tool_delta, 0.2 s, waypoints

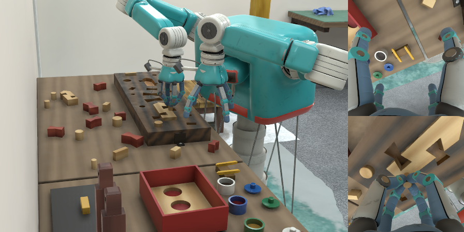R 2 499 1426, -1 100 0, 95 1 30, 8, tips 0 -8 122, 11 0 122, 0 14 123, -10 0 123. L 105 416 1142, 0 100 0, -53 0 85, 126, tips 0 73 123, 73 0 123, 0 -73 123, -73 0 123. Base. Camera 599, 1 36 93, 100 -3 0

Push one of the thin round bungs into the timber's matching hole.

R498547500499500494492t500524482i469500475m500466473r533500474 L500501501500500500500 B501500500
